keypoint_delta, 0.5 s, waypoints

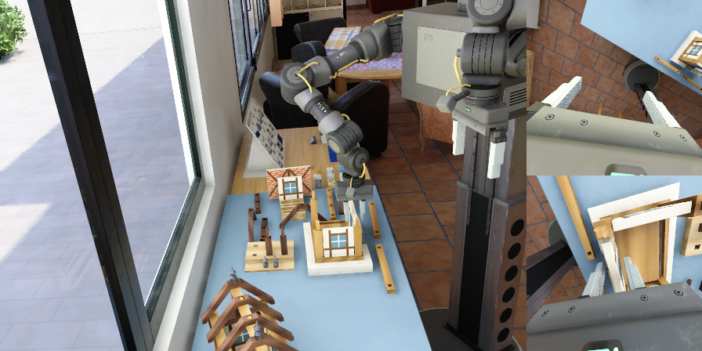R 210 836 1419, 0 100 1, -100 0 2, 34. L 376 439 927, 0 100 0, -21 0 98, 110. Base. Camera 978, -4 42 91, 100 10 0

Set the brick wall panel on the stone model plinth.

R476429542500500494502501510 L500500500 B500500500
